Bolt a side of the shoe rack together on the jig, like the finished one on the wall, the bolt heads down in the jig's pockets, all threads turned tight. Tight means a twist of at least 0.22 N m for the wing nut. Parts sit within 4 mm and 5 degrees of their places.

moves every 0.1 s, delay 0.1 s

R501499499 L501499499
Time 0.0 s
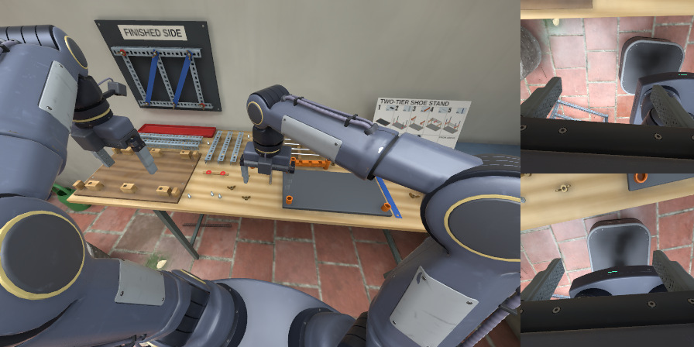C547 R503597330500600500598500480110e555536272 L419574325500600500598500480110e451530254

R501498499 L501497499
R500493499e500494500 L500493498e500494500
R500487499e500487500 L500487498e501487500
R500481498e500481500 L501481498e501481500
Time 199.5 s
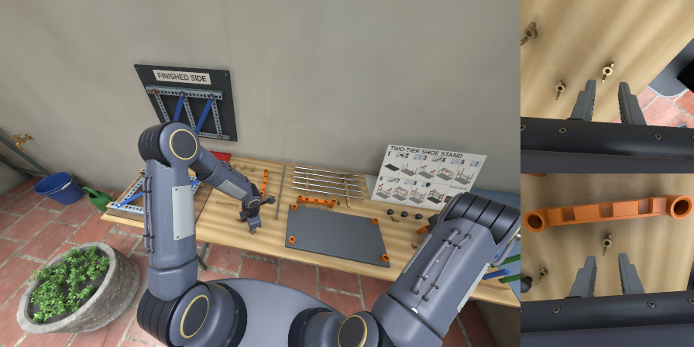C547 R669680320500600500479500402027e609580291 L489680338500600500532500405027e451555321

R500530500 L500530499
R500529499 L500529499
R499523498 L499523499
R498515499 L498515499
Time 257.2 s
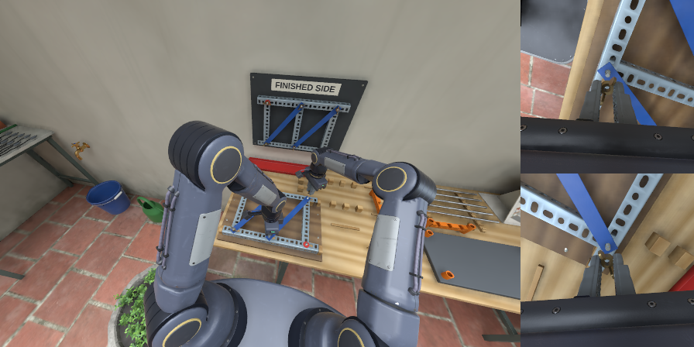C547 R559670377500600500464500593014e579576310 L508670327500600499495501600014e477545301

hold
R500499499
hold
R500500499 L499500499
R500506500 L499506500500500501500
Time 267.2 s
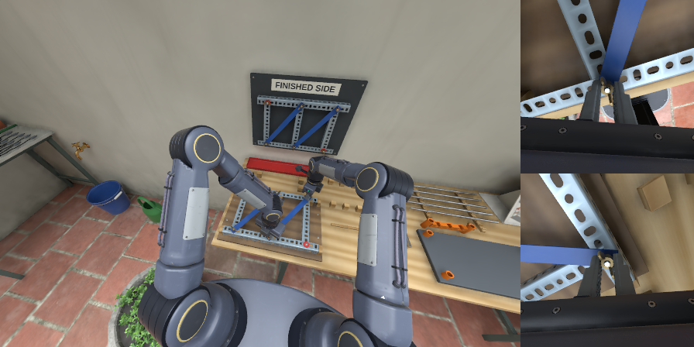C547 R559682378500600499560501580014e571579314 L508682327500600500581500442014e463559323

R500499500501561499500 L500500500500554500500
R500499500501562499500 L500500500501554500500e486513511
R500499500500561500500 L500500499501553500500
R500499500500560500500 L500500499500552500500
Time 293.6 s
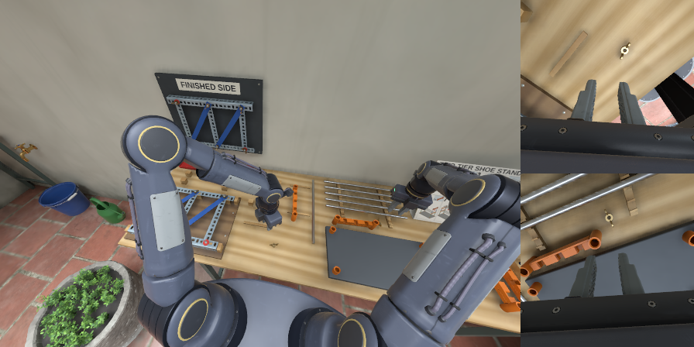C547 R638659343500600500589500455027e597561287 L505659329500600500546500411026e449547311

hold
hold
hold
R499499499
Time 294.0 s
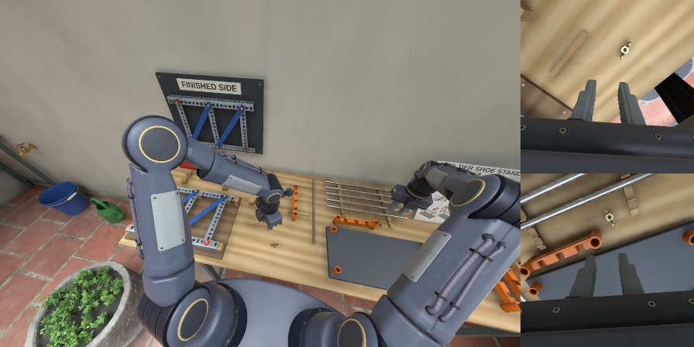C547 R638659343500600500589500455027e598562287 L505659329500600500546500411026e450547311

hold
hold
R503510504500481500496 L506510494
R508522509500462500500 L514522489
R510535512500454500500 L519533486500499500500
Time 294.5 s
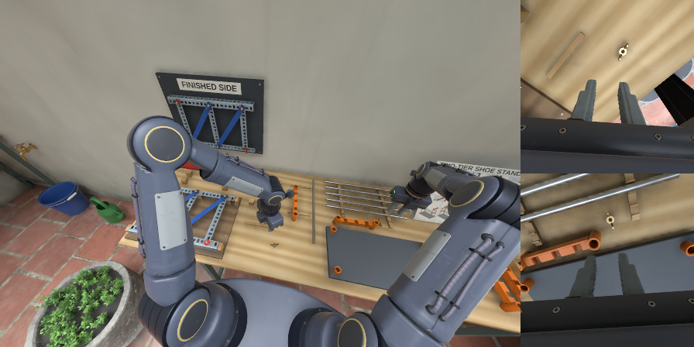C547 R640662344500600500596500473027e599563288 L508662327500600500546500411026e452548313

R510539511500456500500 L518537487
R506536506500467500500 L511536490
R501527502501481500500 L503529495
R498513500501491499500 L499516498
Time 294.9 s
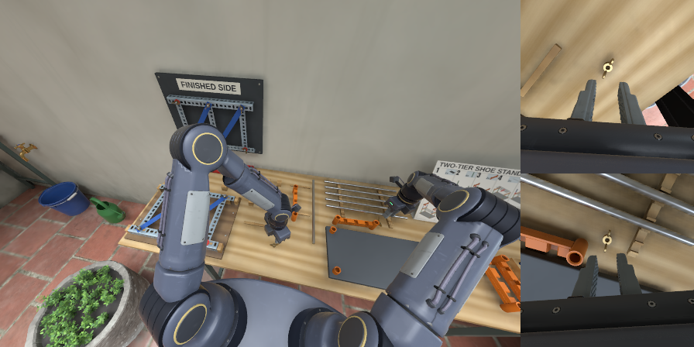C547 R643677348500600499596501527023e606576291 L513677323500600500546500411026e466554318

hold
R499499499500500500500
hold
hold
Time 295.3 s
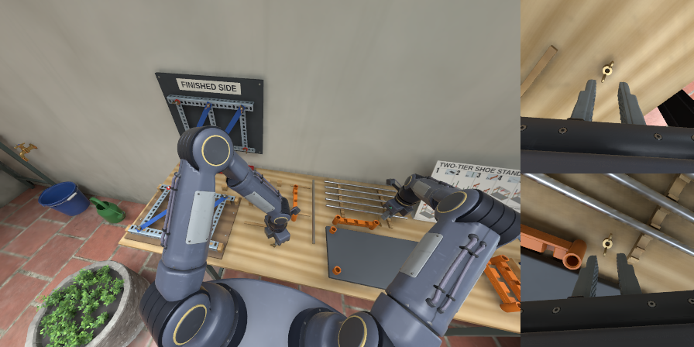C547 R643680348500600500595500531023e607578292 L514680323500600500546500411026e469556320

R499499500500500500504 L499511499
R499501500 L499523499
R499511500 L499530500
R499521499 L499529500
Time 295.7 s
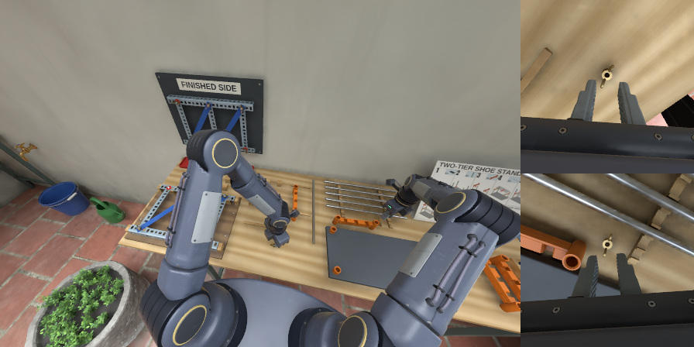C547 R643680348500600500595500531023e607579292 L514685323500600500546500411026e472559321

R499527499500501499500 L499523500
R499528499 L499516499500500500473
R499523499 L499508499
R500516499 L499503499
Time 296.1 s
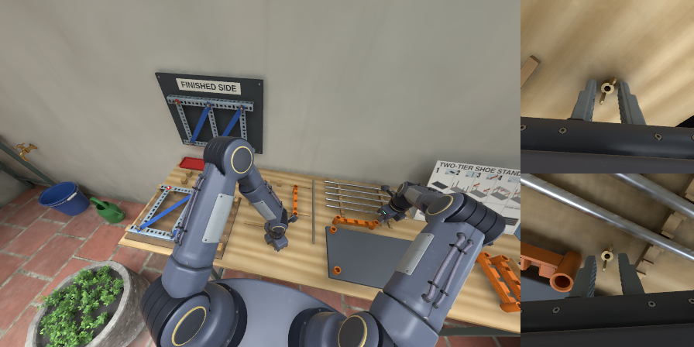C547 R643692348500600500595500530027e608585295 L513696323500600499546500411026e479565324

R500507499
hold
hold
R498499499500500500473
hold
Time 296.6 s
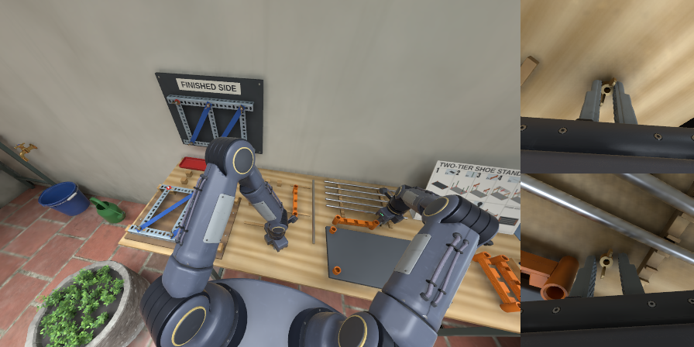C547 R643695348500600500595500530027e609589296 L513696323500600500546500411014e480566324

hold
R499499500
hold
hold
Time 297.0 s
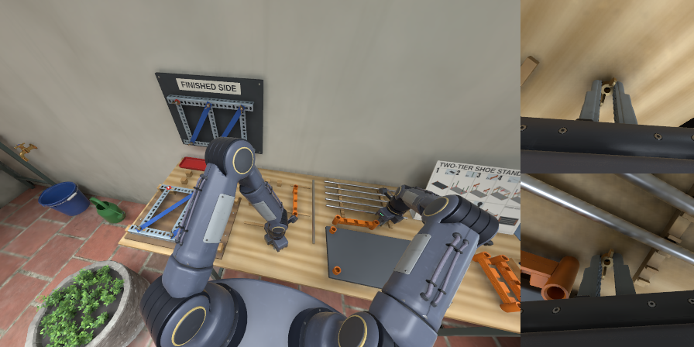C547 R643696348500600500595500530014e609589296 L513696323500600500546500411014e480566324

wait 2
R499483499 L499483500
R499464499 L499466500500497500500
R498445499500498500500 L498450501500484500500e468470485
R494438498500494500500 L496444503500468500500e467467478
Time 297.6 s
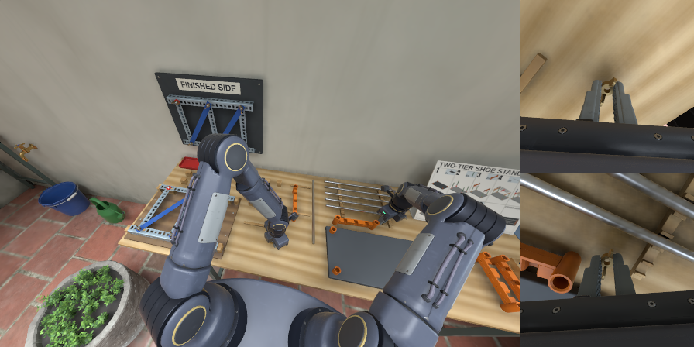C547 R643689348500600500595500530014e608584294 L513689323500600500548500412014e475561322

R484435495500481500500 L493440511500455500500e467466473
R470445491500468500500 L488446519500449500500e471472474
R453464487500461500500 L482461533500445500500
R440482483499458500500 L476476546500443500500
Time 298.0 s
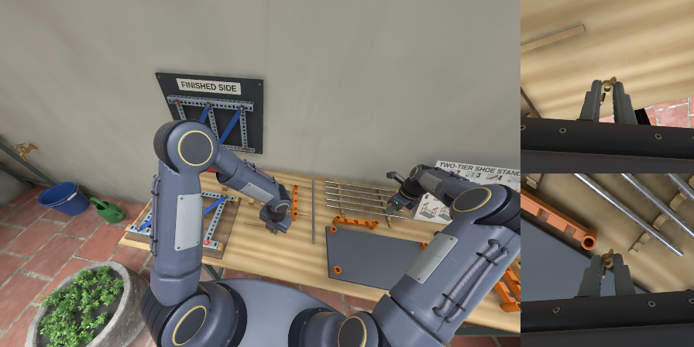C547 R637664347500600500584499554014e603566286 L511665328500600500589500454014e462547311

R434494482499458500500 L472490554500443500500
R432498482499459500500 L470497556500443500500
R433499481500460501500 L471500554500445500500
R433499481500459501500 L471500555501445500500
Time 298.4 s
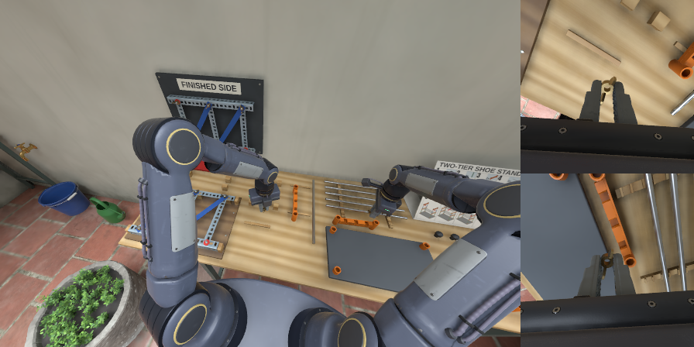C547 R610659339501600500537500593014e597554277 L500659349500600499593500536014e458547311

R434499481500459500500 L471500554501445500500
R434500481499460500500 L471500554501445501500e505518519
R433500481499459500500 L472500553500444501500
R434499482500460501500 L474500549501445500500
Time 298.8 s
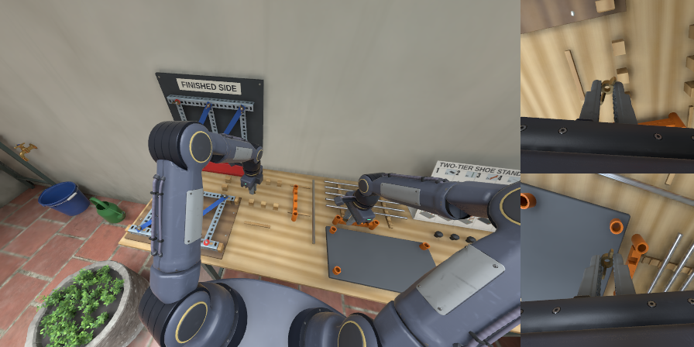C547 R582659332501600500476500597014e591548274 L488659373500600500536500593014e460553318

R435499482500460501500 L478499540501445500500
R439500482500460500500 L484499529501449500500
R449500485499459500500 L492499516501467500500
R461499488499461501500
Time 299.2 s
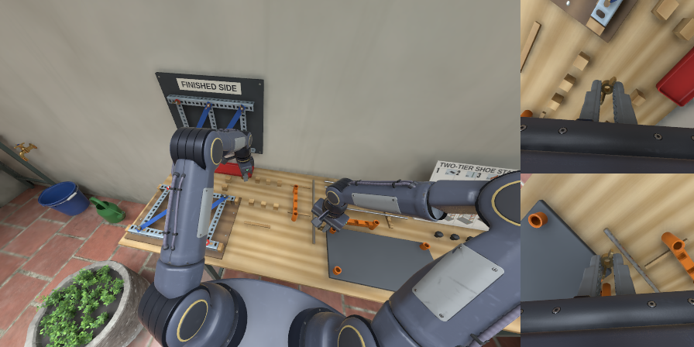C547 R555659324501600501426500567014e586546277 L479659391500600500459500591014e464561325

R479499493500477501500
hold
R500500499500499500500 L500499499500500500500
hold
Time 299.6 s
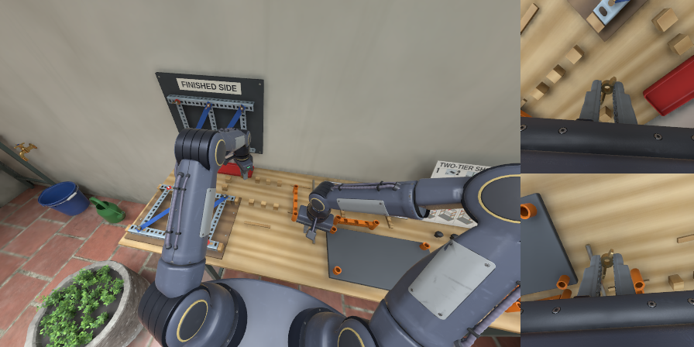C547 R544659321500600500406500535014e584547280 L479659392500600500449500586014e465561325

hold
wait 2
R501500499
L501499498
hold
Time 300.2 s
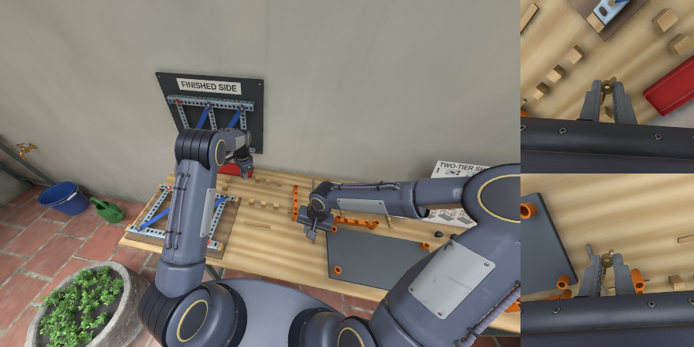C547 R545659321500600500406500535014e584547280 L479659392500600500449500586014e465561325

R500500499 L500499499
hold
hold
B500502500
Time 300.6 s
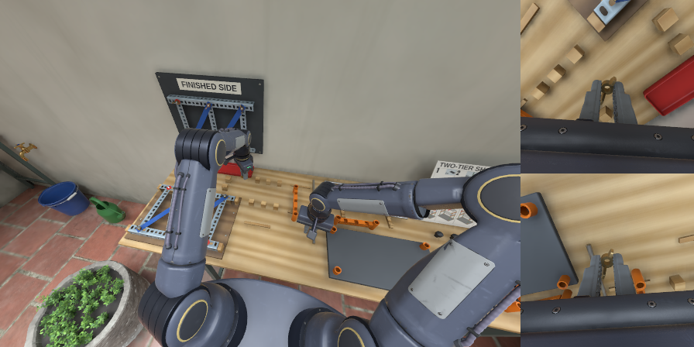C547 R545659321500600500406500535014e584547280 L479659392500600500449500586014e465561325

B498509500
B497518500
B495528501
B493537501
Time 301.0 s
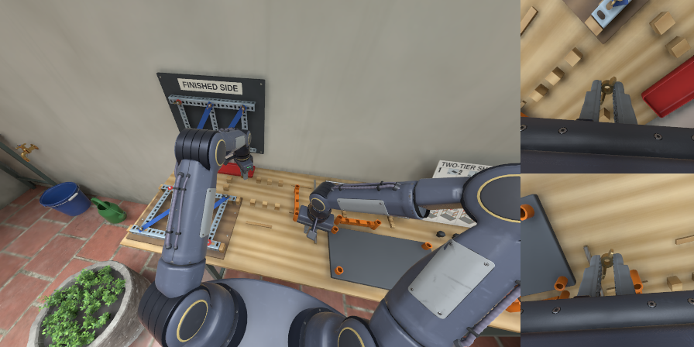C547 R544660321500600500406500535014e582547280 L478659392500600500449500586014e462561325

B492546501
B491552501
B490557502
B489562501
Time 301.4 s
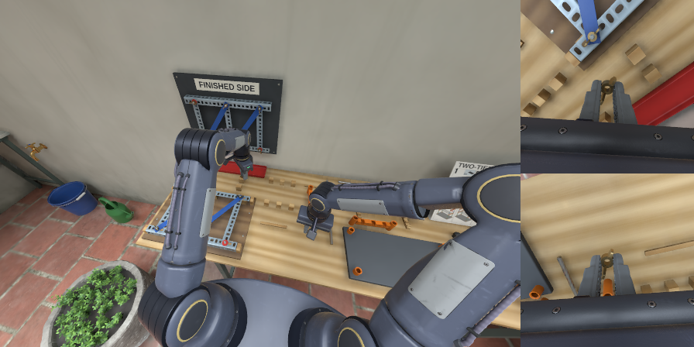C547 R544659321500600500406500535014e584547280 L478659392500600500449500586014e464561325

B488565501
B487569502
B488568502
B488569502
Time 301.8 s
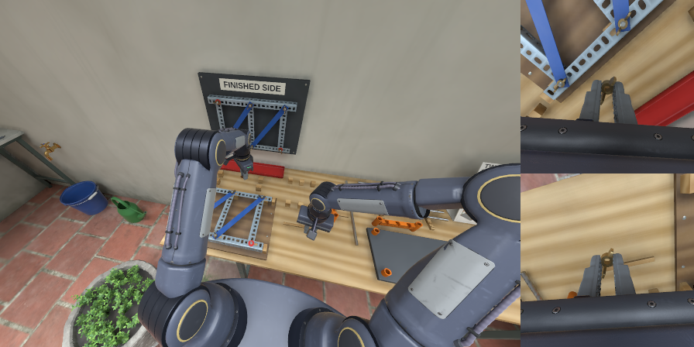C547 R545659321500600500406500535014e585547280 L479659392500600500449500586014e465561325

B488566501
B489561501
B490557501
B491551502
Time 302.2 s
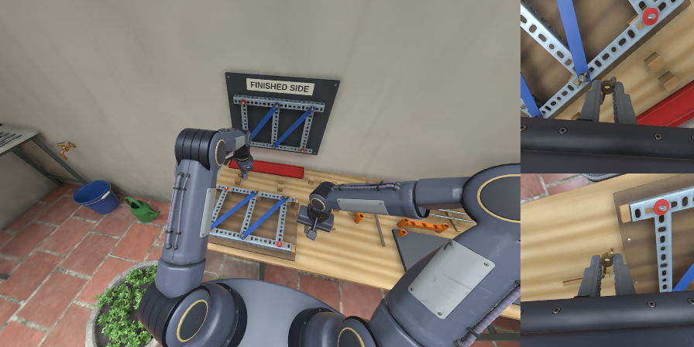C547 R545659321501600500406501535014e585547280 L479659392500600500449500586014e465561325

B492543501
B493535501
B495525501
B497517501
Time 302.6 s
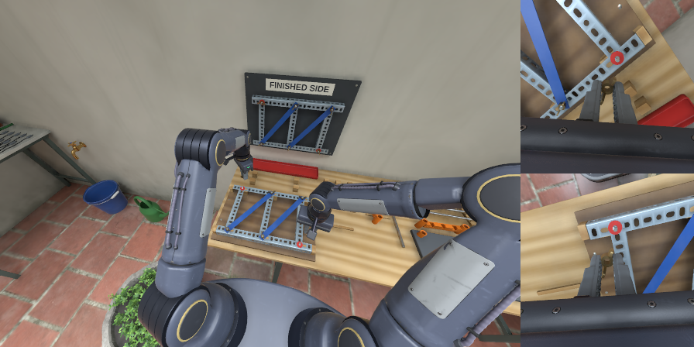C547 R545659321501600500406501535014e586547280 L479659392501600500449500586014e466561325

hold
hold
hold
hold
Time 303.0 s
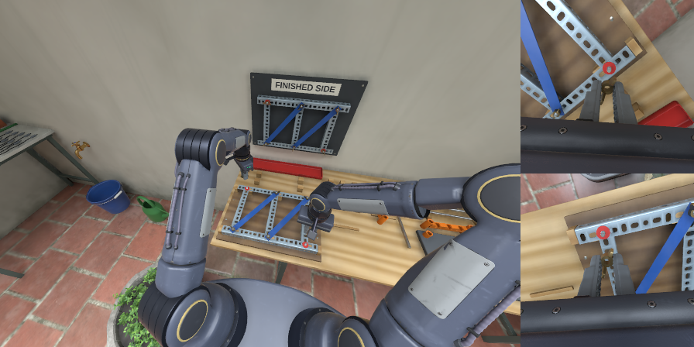C547 R545659321501600500406501535014e585547280 L479659392500600500449500586014e465561325

hold
R499509496 L500509501
R500519493 L502520504
R501525492 L502527505
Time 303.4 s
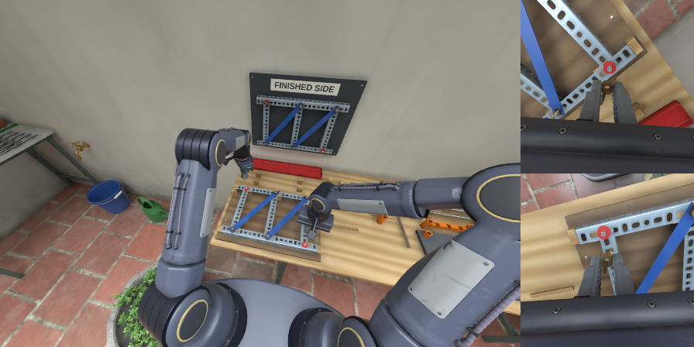C547 R545661321500600500406500535014e584548281 L479660393500600500449500586014e465562326

R501524494 L501526503
R500520495 L500522501
R499515497 L500515499
R500508499 L500507499
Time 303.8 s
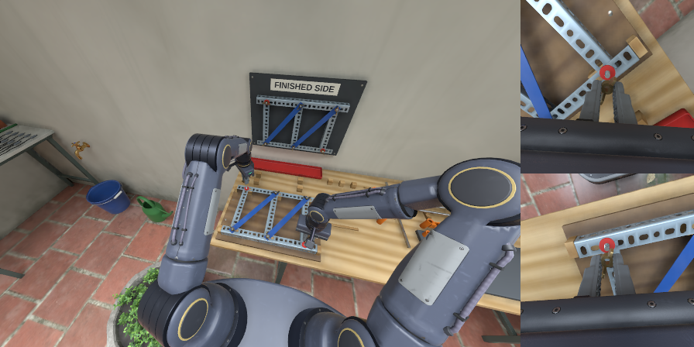C547 R545671319500600500406500535014e583551287 L480671394500600500449500586014e467569330

hold
R500499499
hold
R500500499 L500500499
R500506500499500501500 L499507499500500501500
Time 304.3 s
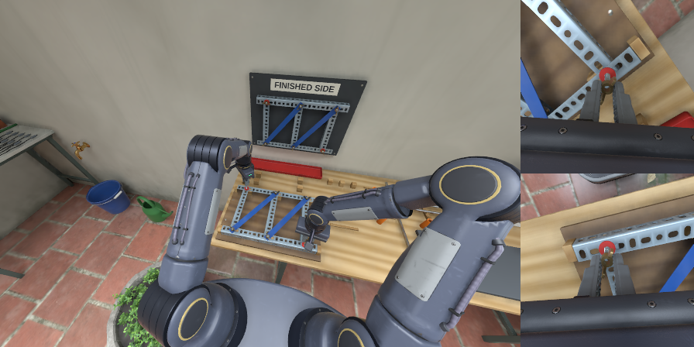C547 R545673318500600500406500535014e582552289 L480673394500600500449500586014e467570331

R500512500 L499513499499500502500
R501512500499500501500 L500513500
R500509500 L500509499
R500506499 L499506499
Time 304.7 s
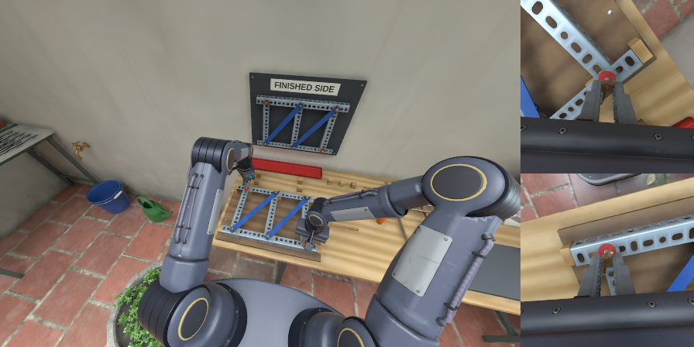C547 R545677319499600499406500535014e583555291 L480677394498600499449500586014e468573332

R499505499 L499504499
R500505499 L499506498
R500507499 L499508499
R499508499 L499509499
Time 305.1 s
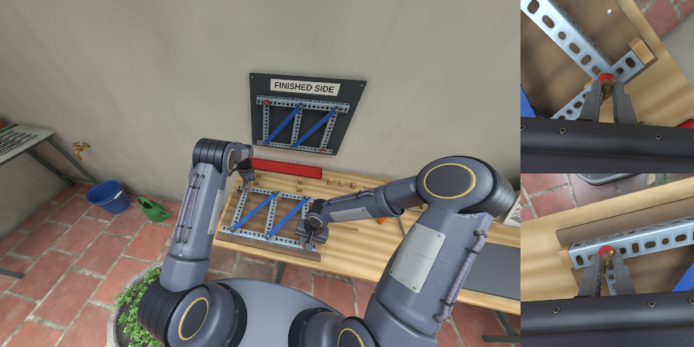C547 R545679319499600499406500535014e582556294 L480679395499600500449500586014e468574333

R499505499 L500510499
R499502499 L500504498
hold
hold
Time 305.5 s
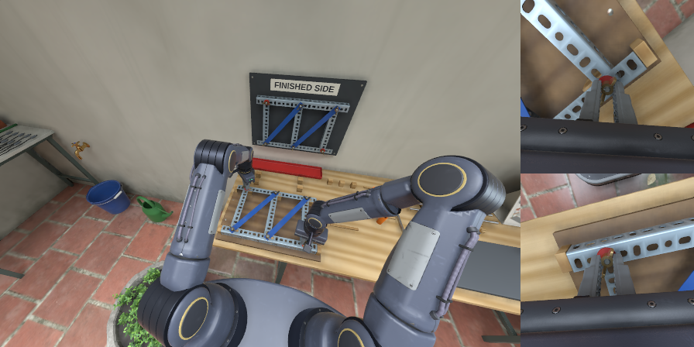C547 R545681319499600499406500535014e582558295 L480682395498600499449500586014e469575334

R500501499501523500500 L499501499500523499500
R499501499502546499500 L499501499500547498500
R499500499501557499500 L498501499500557498500
R499500499500557500500 L499501499500557499500
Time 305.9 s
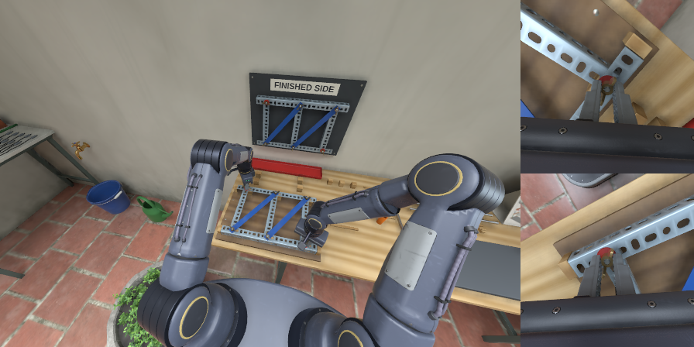C547 R545681319499600500422499563014e578556295 L480682395499600500479500598014e465575334

R499501499500558500500 L499501499500558500500
R499500499500557500500 L499501500500557500500
R499500499500558500500 L499501500500558500500e481506504
R499500499500557501500 L499501500501557500500
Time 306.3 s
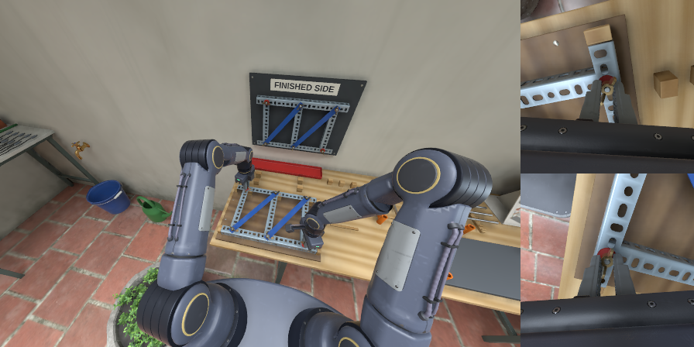C547 R545681319500600500495500600014e569552294 L480682395500600500558500581014e459576335

R499500499500557501500 L499500500501557500500
R499500500500556500500 L500500500500557500500
R499500500500557500500 L500500500500559500500
R499500500500558500500 L500500499501559500500
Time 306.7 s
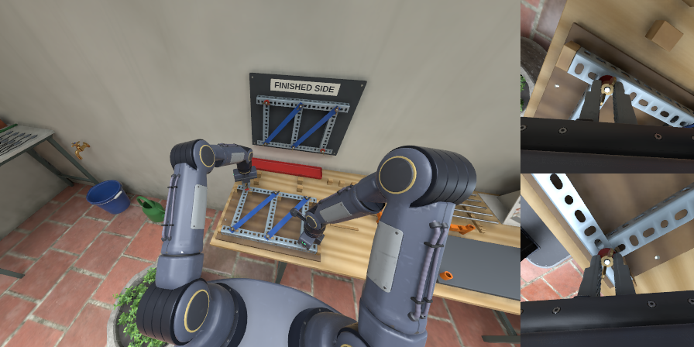C547 R545681319500600500570500571014e560550294 L480682395500600500599500512014e452578337

R499500500500557501500 L500500499501557500500
R499500500500557501500 L500500499500558501500
R499500500501556500500 L500500499500557501500
R499500500501556500500 L500500499501557500500
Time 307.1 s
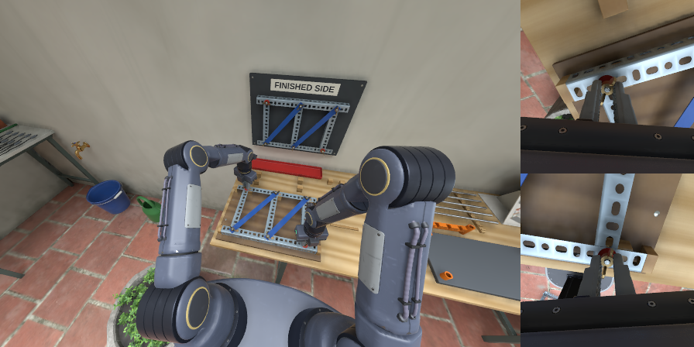C547 R545681319500600500600500494014e552549294 L480682395500600500575500433014e447580338

R500500500501557501500 L500500499501558500500e485510502
R500500500500556501500 L500500499500557500500
R500500500500557500500 L500500499500558500500
R500500500500556500500 L500500498500557500500
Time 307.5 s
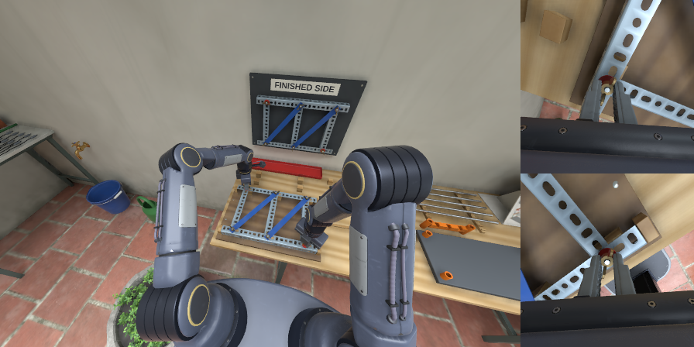C547 R545681319500600500563500422014e544549293 L480682395500600500501500400014e442584338

R500500499501557500500 L500500498501558500500
R500500499501557500500 L500500498501558500500
R500500499500556500500 L500500498500557500500
R500499499500557500500 L499500498500558501500
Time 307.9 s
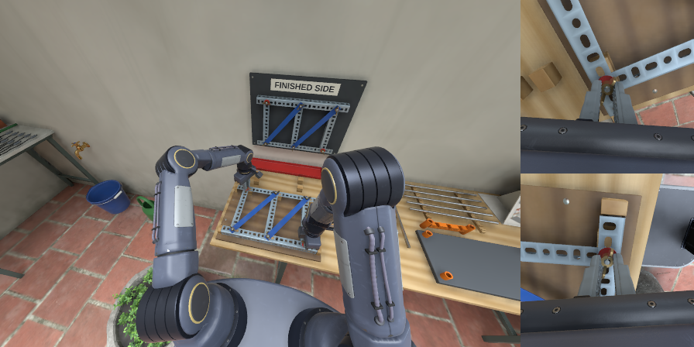C547 R545681319500600500485500401014e535550292 L480682394500600501427501432014e438587339

R500499499500557500500 L499500498500558500500
R500499499501555500500 L499500498500556500500e491512502
R500499499501548500500 L499500499500549500500
R500499499500539500500 L499500499500540500500
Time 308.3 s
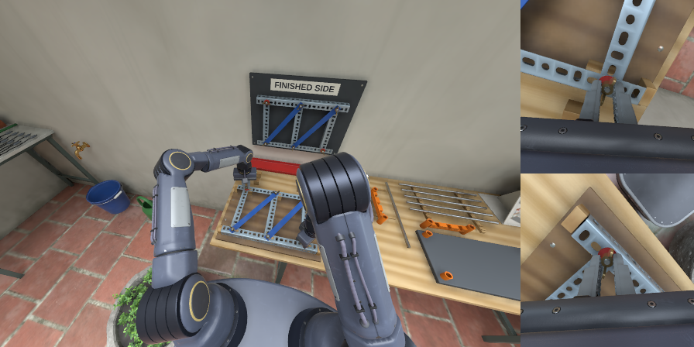C547 R545681319500600500417500445014e524553291 L480682394500600500400500508014e434590339

R500499499500534500510 L499500498500535500510e492514502
R500499499500524500506 L499500498500525501506e489518501
R499499499500510500500
L500499499500502500500
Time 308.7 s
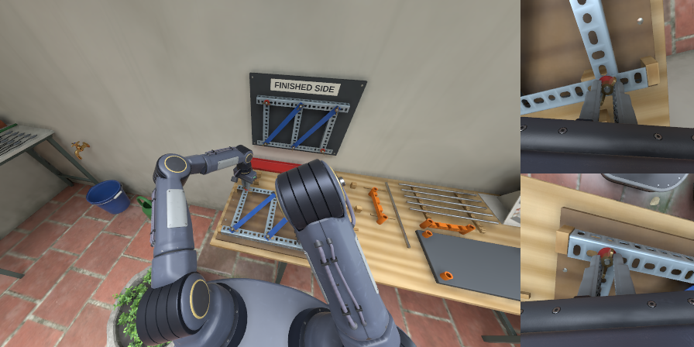C547 R545682319500600500401500489014e517555290 L480682394501600500415500553014e431595339

R501500498500499500522 L501498500500500500522
R502500498500483500500 L501499500500483500500
R501500499500461500500 L501499499500461500500
R500500499500447500500 L501498499500447500500
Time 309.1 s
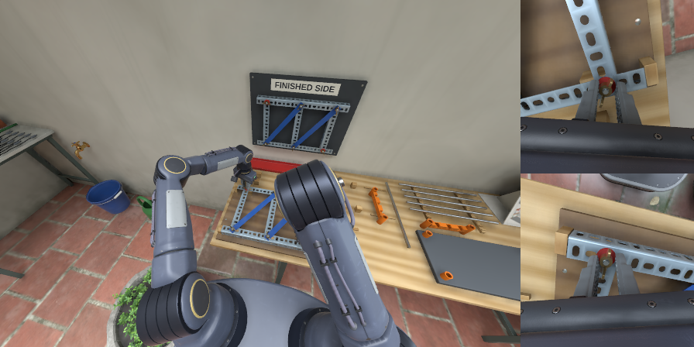C547 R545681319500600500401500484020e518555290 L480682394500600500413500549020e431596339

R501500499500442500500 L501498499500442500500e505495500
R501499499500442500500 L501499499500442500500
R500499499500443500500 L501500499500443500500
R500499499500444500500 L501499499500443500500
